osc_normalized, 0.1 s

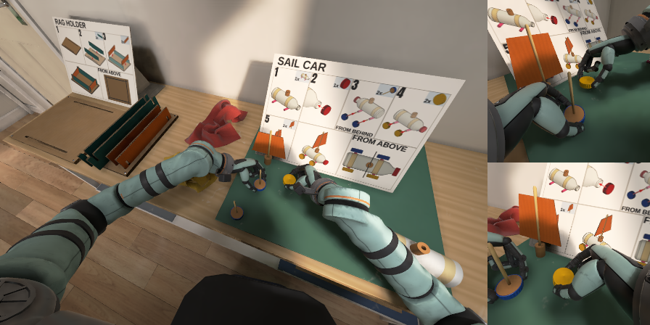R 475 -47 32, 14 58 -80, 97 -24 0, 20, tips 13 16 104, 13 59 105, 5 38 53. L 454 43 18, -30 -54 -79, -87 50 -1, 21, tips 13 -16 104, 13 -60 105, 5 -38 53. Base. Head 11 42. Camera 193 17 514, 55 15 -82, 19 -98 -5

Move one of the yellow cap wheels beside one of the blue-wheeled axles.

[0.001, 0.009, -0.028, 0.001, 0.004, -0.004, 0.86, -0.003, -0.037, 0.012, -0.006, 0.037, 0.012, 0.000, 0.000, 0.000, 0.000, 0.000, 0.000, 0.000, 0.000, 0.000, 0.86, 0.000, 0.000, 0.000, 0.000, 0.000, 0.000, 0.000, 0.000, 0.000, 0.000, 0.000, 0.000, 0.000, 0.000]
